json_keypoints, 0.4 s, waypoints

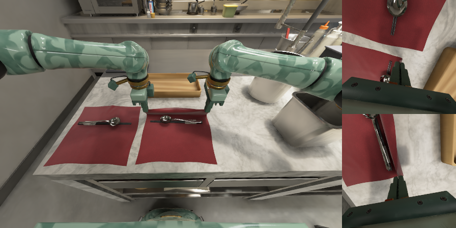R 491 -151 64, 1 1 -100, 100 -3 1, 2. L 496 108 60, 1 0 -100, 100 1 1, 2. Base. Head 0 49. Camera 154 0 416, 66 0 -75, 0 -100 0
{"right": {"points": [489.4, -152.2, 183.6, 480.0, -150.9, 63.5, 501.8, -151.4, 63.8]}, "left": {"points": [494.2, 107.7, 180.0, 506.4, 107.9, 60.2, 484.7, 107.6, 59.9]}, "base": [0.0, 0.0, 0.000], "head": [0.001, 0.852]}

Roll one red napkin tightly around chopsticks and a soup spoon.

{"right": {"points": [455.9, -152.5, 158.6, 445.9, -151.0, 38.7, 465.9, -151.4, 38.6]}, "left": {"points": [459.4, 108.1, 160.1, 470.6, 107.7, 40.1, 450.6, 107.8, 40.0]}, "base": [0.2, -0.3, 0.001]}
